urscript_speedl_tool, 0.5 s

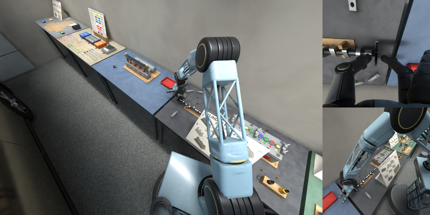R 172 853 723, 9 99 10, -75 0 66, 25, tips 0 -25 176, 30 125 157, 0 23 178, -30 123 159. Base. Camera 939, 0 82 57, 100 0 0

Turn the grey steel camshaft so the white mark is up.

speedl(in_tool([0.009, 0.000, -0.001, -0.01, -0.19, -0.01]), a=5)
rq_move(213)
set_thumb([0.000, 0.002, 0.000])
set_index([0.000, 0.000, 0.000])
set_middle([0.000, -0.003, 0.000])
set_ring([0.000, 0.000, 0.000])
set_base([0.000, 0.000, 0.000])
